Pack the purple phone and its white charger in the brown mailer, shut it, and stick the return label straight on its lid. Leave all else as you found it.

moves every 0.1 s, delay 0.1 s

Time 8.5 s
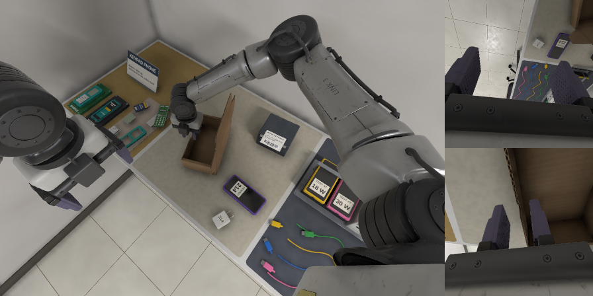C560 R473665359500600500597500475030e541574355 L450584286500600500561500579094e410551216 E448561

R500509500
hold
hold
R500500500500500500470
hold
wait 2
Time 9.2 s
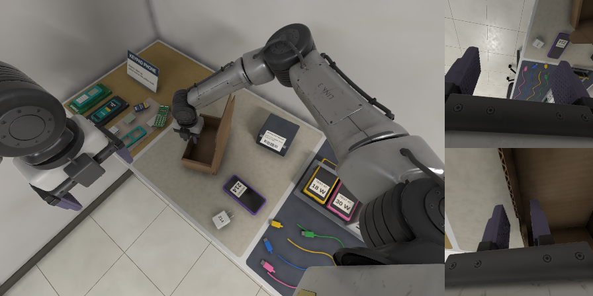C560 R473669359500600500597500475030e540577355 L450584286500600500561500579094e410551216 E448561

hold
hold
hold
hold
hold
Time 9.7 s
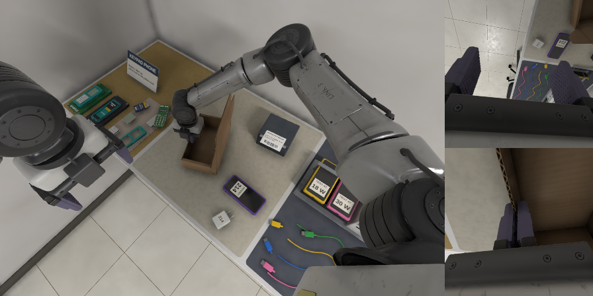C560 R473669359500600500597500475003e540577355 L450584286500600500561500579094e410551216 E448561

hold
R499500497500495500500e497497500
R498500493500489500500e496497499
R497500490500486500500e496498499
R496500488500484500500
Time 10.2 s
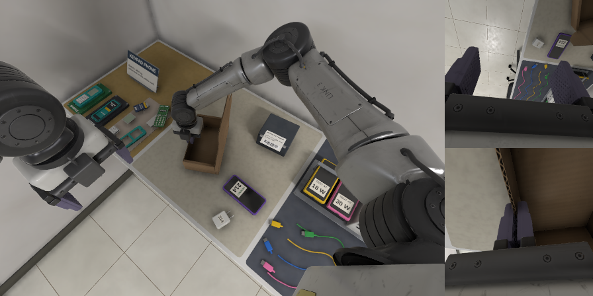C560 R473670357500600500599500485003e539576354 L450585286500600500561500579094e410552216 E448561

R497501487500482500500
R498500487500481500500
R499500486500480500500
R500500485500478500500
R501500485500477500500e498497500
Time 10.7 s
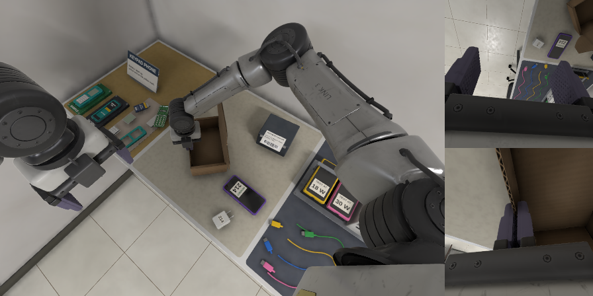C560 R472670350500600500598500519003e538576354 L450585286500600500561500579094e410551216 E448561

R502500485500476500500e498496500
R503500484500475500500e499495500
R504500484500474500500
R505500485500473500500
R507500485500472500500e505503501
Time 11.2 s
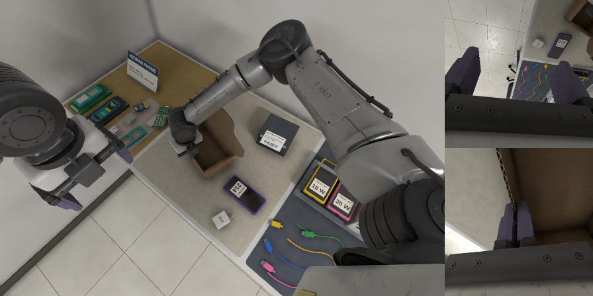C560 R473670341500600500576500565003e537574354 L450584286500600500561500579094e410551216 E448561

R508500486500472500500e510505502
R509500487500472500500
R510500488500471500500
R511500490500471500500
R511500491500471500500
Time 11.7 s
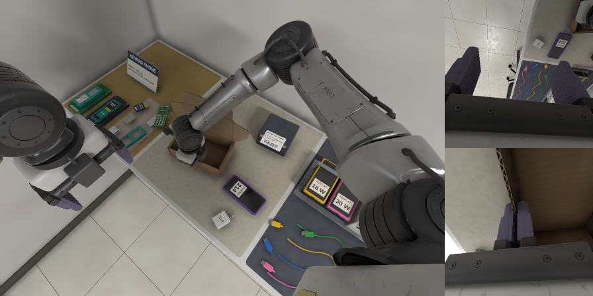C560 R478670335500600500537500593003e541575355 L450584286500600500561500579094e410551216 E448561

R511500493500471500500e512504502
R512500494500471500500
R513500496500472500500
R511500498500473500500
R510500499500474500500
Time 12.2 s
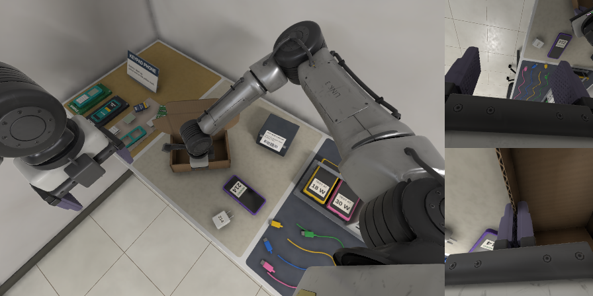C560 R485670331500600500480500598003e546576356 L450585286500600500561500579094e409551216 E448561

R510500501500474500500e513502502
R510500502500475500500e512505501
R509500503500477500500
R507500503500478501500
R506500504500479501500
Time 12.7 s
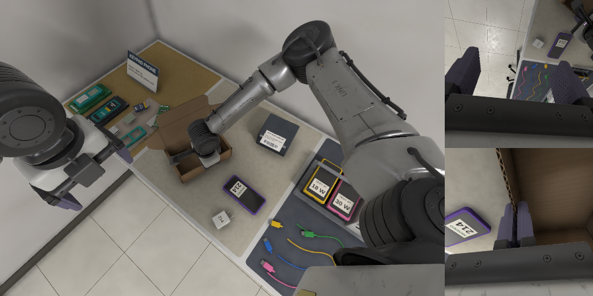C560 R489670332500600500442500582003e551576357 L450584286500600500561500579094e409551216 E448561

R505500504500480500500
R504500504500482500500
R504500504500483500500e509506500
R504500505500485500500
R503500504500487501527
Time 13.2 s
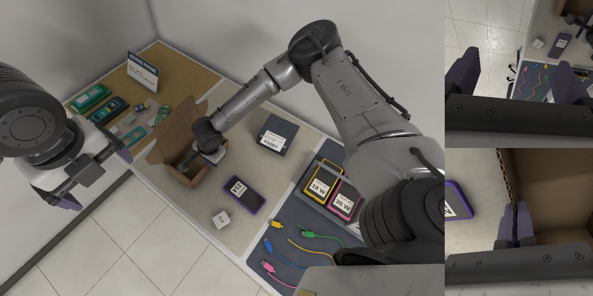C560 R492670334501600500418501557003e554576357 L450584286500600500561500579094e410551216 E448561

R500500503500492501500
R500500501
hold
hold
hold
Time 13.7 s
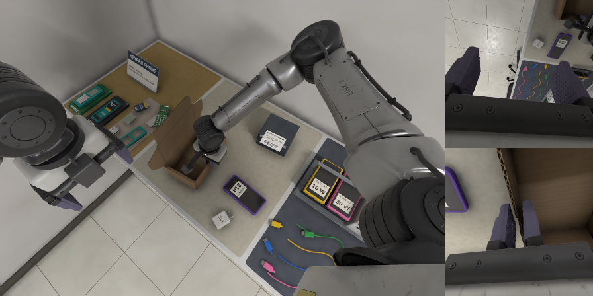C560 R492670335500600500413500549019e555576357 L450585286500600500561500579094e410551216 E448561

hold
hold
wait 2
R500490500
R501480499500498500540
R506479495500490500540
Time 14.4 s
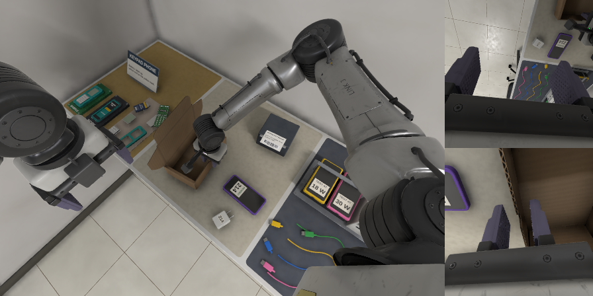C560 R492667335500600500413500549030e556576357 L450585286500600500561500579094e410551216 E448561

R511485489500481500540
R514492485500474500540
R515497485500471500540
R515499486500470500540e512502500
R514500486500470500540e511503500
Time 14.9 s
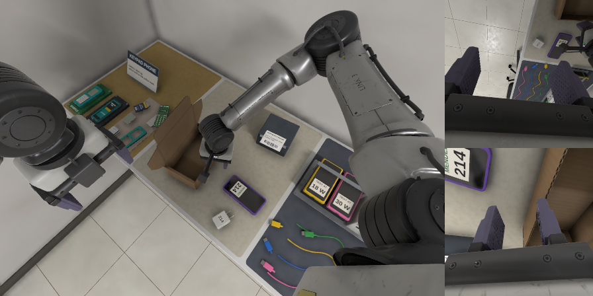C560 R500661328500600500400500505055e563572358 L450584286500600500561500579094e410551216 E448561

R514500485500470500532
R514499485500470500500e508503499
R515499486500469500500e512505499
R515500486500470499500e509505499
R514499486500471500500e507499500
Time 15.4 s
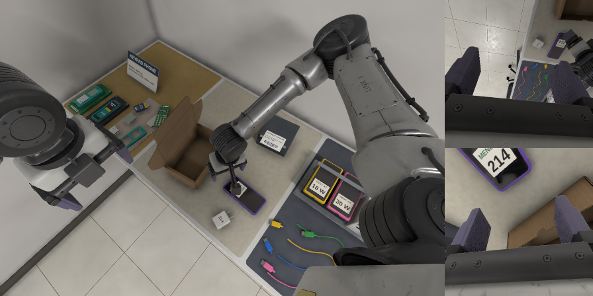C560 R507661321500600500411500455087e567573357 L450584286500600500561500579094e410551216 E448561

R513499486500473500500e506502499
R512499488500479500500e509507498
R511500490500486500500e509507498
R506500494500492500500
R502500498
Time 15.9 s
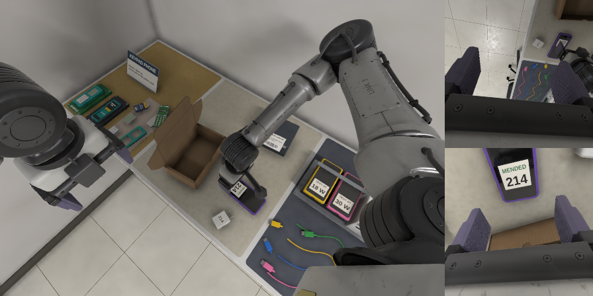C560 R513661315500600500434500425087e571576357 L450585286500600500561500579094e409551216 E448561

hold
hold
R505508496
R511518492
R516527487
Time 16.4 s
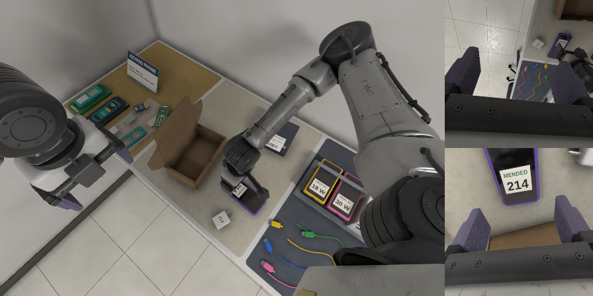C560 R515663314500600500435500424087e572576357 L450585286500600500561500579094e410551216 E448561

R517530485
R514528488e502521496
R508524494e503519496
R504520498e501516496
R501517499
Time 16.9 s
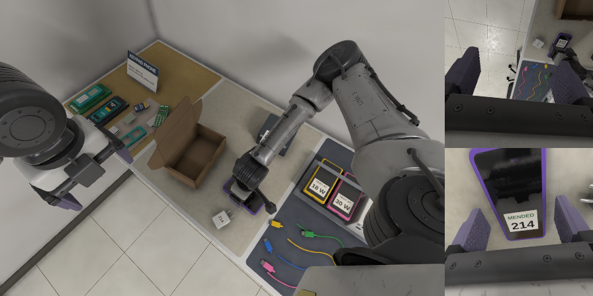C560 R521677309500600500435500424087e572586355 L450584286500600500561500579094e409551216 E448561

R500510500
hold
hold
R500500500500500500478
hold
hold
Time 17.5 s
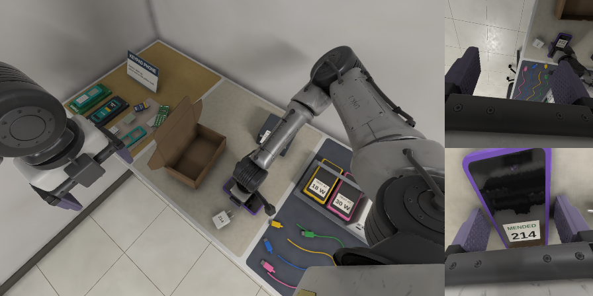C560 R521680309500600500435500424087e572589354 L450584286500600500561500579094e410551216 E448561

hold
hold
hold
hold
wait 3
R500491500
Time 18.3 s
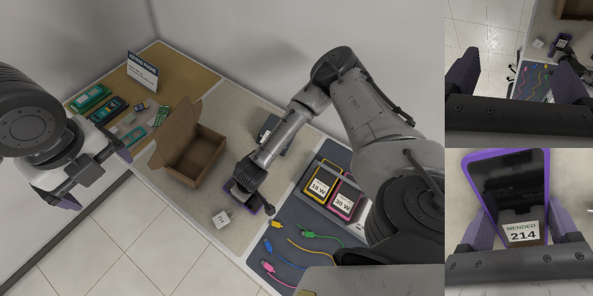C560 R521680309500600500435500424070e572589354 L450584286500600500561500579094e410551216 E448561

R499480501500502500500
R495468505500507500500
R489460509500514500500
R483458514500520500500
R479462517500525500500
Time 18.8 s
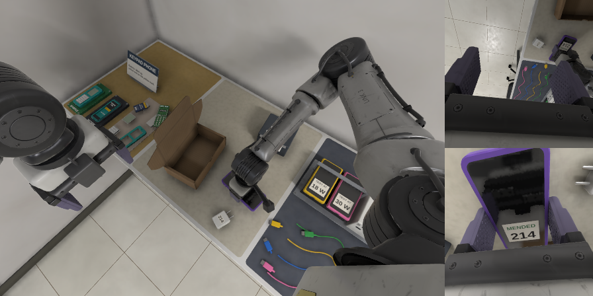C560 R519668310500600500427500431070e575583355 L450584286500600500561500579094e409551216 E448561

R475467520500527500500
R473472523500528500500
R470478525500528500500
R468484526500527500500e482491503
R467491526500527500500
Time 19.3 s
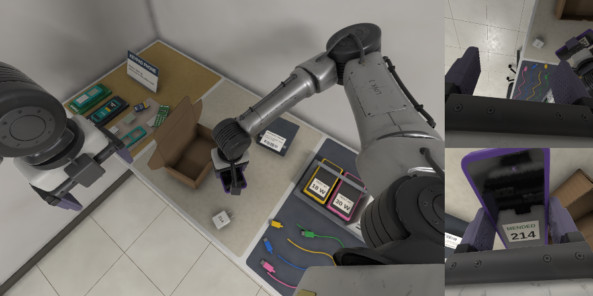C560 R506652321500600500403500474070e574577357 L450584286500600500561500579094e409551216 E448561

R467496527500528500500
R469502527500528500500
R469508526501527500500
R472514523501525500500
R476517519500523500500
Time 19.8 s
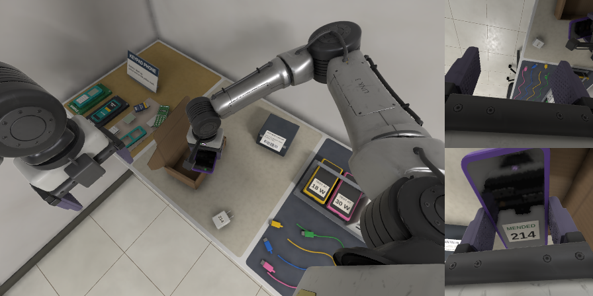C560 R488651335500600500403500525070e562577357 L450585286500600500561500579094e409551216 E448561

R482517515500517501500
R488515510500509501500
R494509505501503500500e491502499
hold
hold
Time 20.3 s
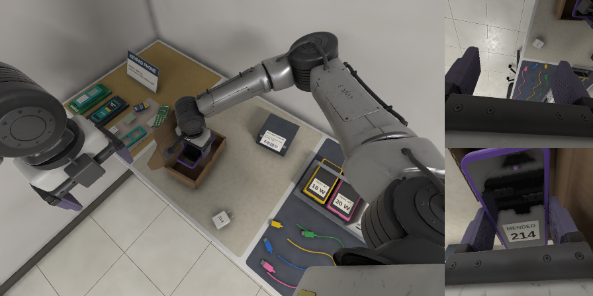C560 R480659342500600500413500549070e554581356 L450585286500600500561500579094e410551216 E448561

hold
hold
hold
R500509500
R500520500
R500531499
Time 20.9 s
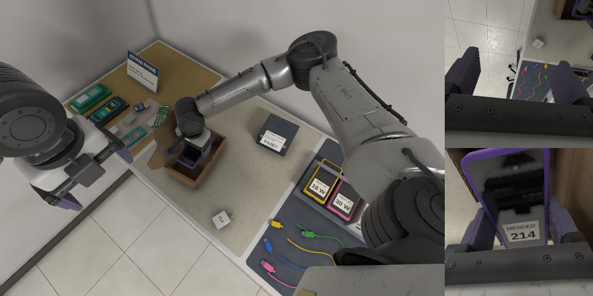C560 R480661342500600500413500549070e553583356 L450584286500600500561500579094e409551216 E448561

R500535500
R500531500
R500523500
R500517500
R500514500500500500510
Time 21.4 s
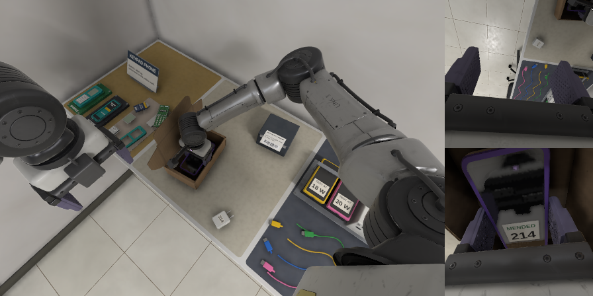C560 R480676342500600500413500549070e550590354 L450584286500600500561500579094e410551216 E448561

R500508500500500500508
hold
hold
hold
hold
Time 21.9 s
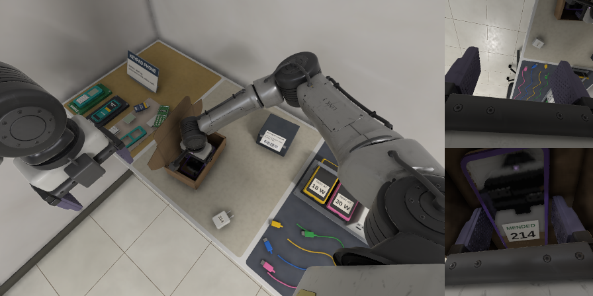C560 R480680342500600500413500549078e549592353 L450585286500600500561500579094e410551216 E448561

hold
hold
R500490500e501493502
R500479500e503487504
R500467501e507481506
R501460499500500500480e510480506
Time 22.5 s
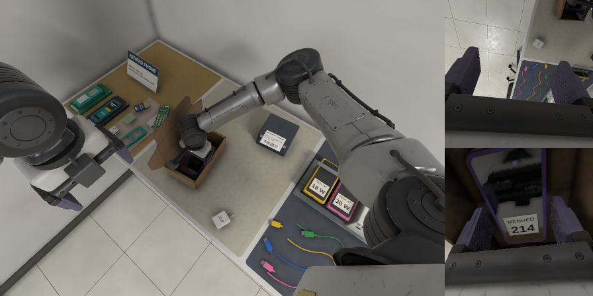C560 R480675342500600500413500549078e550589354 L450585286500600500561500579094e409551216 E448561

R503457493499502500500e511480505
R505459486499504500500e510482504
R510466473500508500500e511487503
R516474460500511500500e510491502
R519483452500512500500
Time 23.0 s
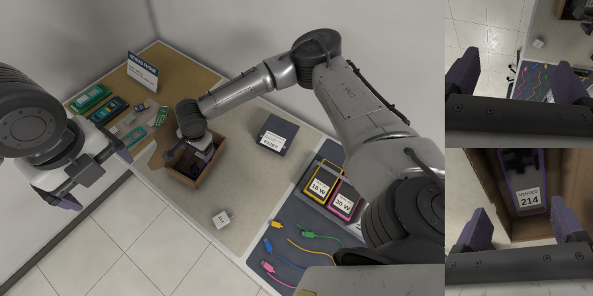C560 R482655336500600500416500554078e556579357 L450585286500600500561500579094e410551216 E448561

R520490450499513499500
R520497449499513499500
R520503449499512500500
R520509450500512500500
R520515452500513500500
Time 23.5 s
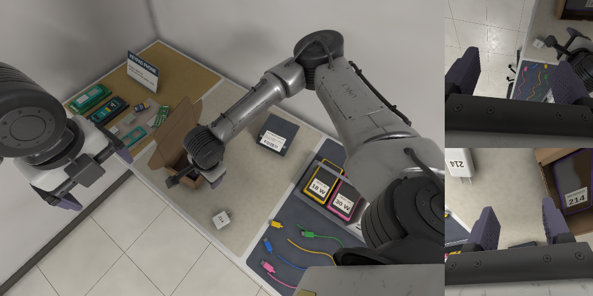C560 R494650307500600500432500574058e555584356 L450585286500600500561500579094e409551216 E448561

R518522456499512500500e485525493
R515527462499511500500
R510524473500507499500
R507518483500504499500
R503510493
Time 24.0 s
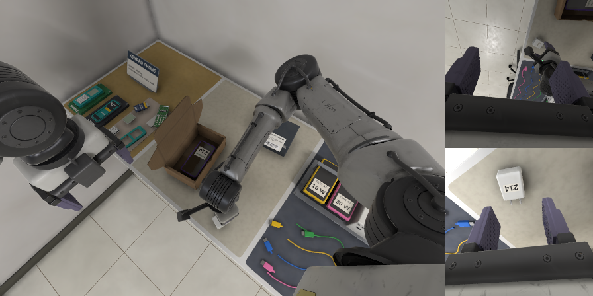C560 R502661289500600500446500584058e549595352 L450584286500600500561500579094e410551216 E448561

hold
hold
hold
R499508500
R499516500
